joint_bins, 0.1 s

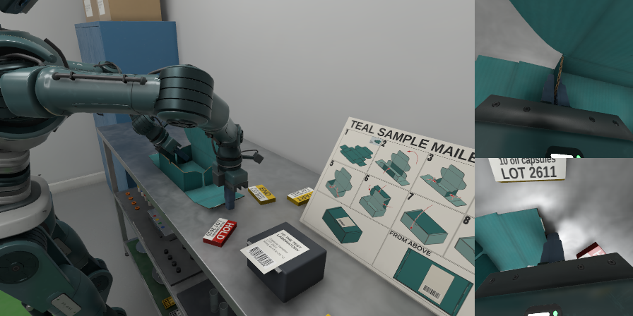R joints 92 47 -122 95 -90 59 -133, 462 -265 16, 0 2 -100, 1 -100 -2, 0. L joints 79 30 -116 109 24 -69 106, 493 103 26, 66 0 -75, 2 -100 1, 3. Torso joints 464. Base. Camera 78 -884 474, 51 76 -40, 83 -56 -1

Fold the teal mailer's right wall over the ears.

128 133 129 127 142 121 115 0 128 129 128 128 128 128 128 10 128 128 128 128
